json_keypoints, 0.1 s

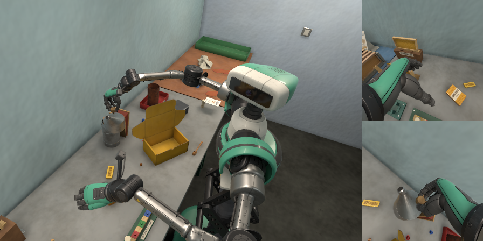R 649 -114 330, 0 1 -100, 100 -8 0, 16, tips 15 29 124, 22 63 126, 4 59 125, -13 53 122, -28 55 109. L 506 360 338, 20 -48 -86, -92 -40 1, 96, tips 15 12 123, 21 -105 124, 4 -106 125, -13 -107 122, -29 -105 102. Base. Camera 210 807 1085, 7 -77 -63, -98 -18 10
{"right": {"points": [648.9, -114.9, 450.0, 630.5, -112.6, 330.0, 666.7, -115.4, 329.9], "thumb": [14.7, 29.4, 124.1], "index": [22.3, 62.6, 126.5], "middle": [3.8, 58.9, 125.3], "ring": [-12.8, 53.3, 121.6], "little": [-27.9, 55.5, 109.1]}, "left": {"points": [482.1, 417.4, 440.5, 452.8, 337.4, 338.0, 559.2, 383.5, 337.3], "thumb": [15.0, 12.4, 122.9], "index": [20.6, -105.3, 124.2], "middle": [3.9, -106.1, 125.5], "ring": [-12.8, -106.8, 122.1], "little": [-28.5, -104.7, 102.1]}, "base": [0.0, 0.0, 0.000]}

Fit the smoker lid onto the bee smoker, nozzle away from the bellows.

{"right": {"points": [666.8, -170.0, 450.6, 656.0, -167.7, 330.7, 677.2, -170.5, 330.6], "thumb": [17.8, 50.4, 117.2], "index": [19.8, 45.3, 120.2], "middle": [4.1, 54.7, 123.5], "little": [-27.8, 55.5, 109.1]}, "left": {"points": [481.6, 417.1, 440.8, 452.5, 337.2, 338.3, 558.7, 383.1, 337.5], "thumb": [14.8, 12.3, 122.9], "index": [20.7, -105.0, 123.8], "middle": [4.0, -106.2, 125.5], "ring": [-12.7, -106.8, 122.1], "little": [-28.1, -104.2, 103.0]}, "base": [0.0, -0.1, 0.000]}
